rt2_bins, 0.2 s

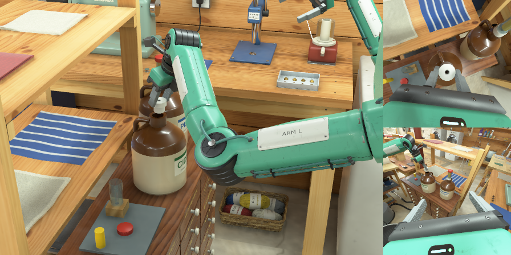R 393 -543 436, 80 48 -36, 59 -76 28, 110. L 700 -119 277, 39 -23 -89, -51 -86 0, 40. Base. Camera 268 1175 928, 22 -85 -48, -97 -25 0

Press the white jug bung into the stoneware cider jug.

0 128 128 128 128 128 128 0 131 125 124 129 127 128 188 128 128 128
